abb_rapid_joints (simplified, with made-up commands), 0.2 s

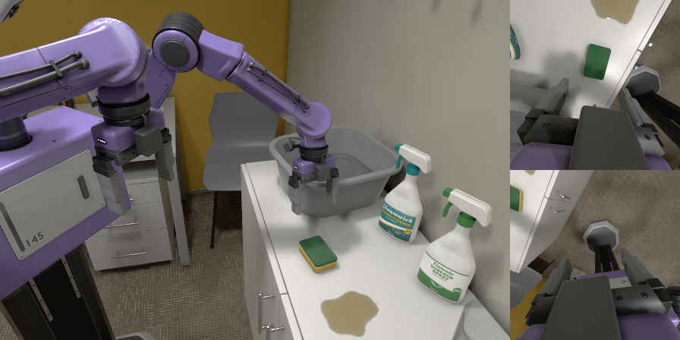R joints 141 13 82 89 101 117 -144, 357 35 378, 0 0 -100, 0 -100 0, 94. L joints 147 3 -30 99 48 -59 -66, 508 415 153, 16 -13 -98, -55 -83 2, 94. Torso joints 747. Camera 755 -267 712, -44 71 -54, 85 52 0
T_ROB_R: MoveAbsJ [141.1,12.7,81.9,89.5,100.6,116.6,-143.6], v10, fine, tool0;
T_ROB_R: g_MoveTo 94.0;
T_ROB_L: MoveAbsJ [147.3,2.5,-30.1,99.3,48.3,-58.6,-65.6], v10, fine, tool0;
T_ROB_L: g_MoveTo 94.0;
Set_torso [746.9];

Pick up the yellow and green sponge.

T_ROB_R: MoveAbsJ [141.1,12.8,81.9,89.7,100.6,116.6,-143.6], v10, fine, tool0;
T_ROB_L: MoveAbsJ [145.7,4.1,-28.7,100.6,48.3,-53.4,-71.6], v150, fine, tool0;
